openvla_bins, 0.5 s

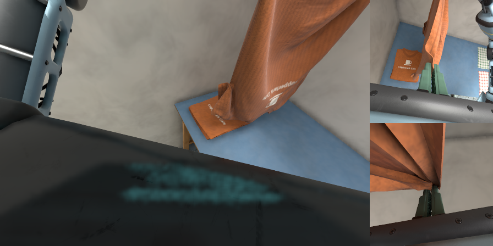R 544 -465 210, 49 -61 63, -8 -75 -66, 4. L 134 -344 116, 64 28 71, 36 70 -61, 4. Base. Head 14 54. Camera 1433, 0 -58 -81

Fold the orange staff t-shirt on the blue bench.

128 128 128 128 128 128 15 129 128 128 128 128 128 16 128 128 128 115 122
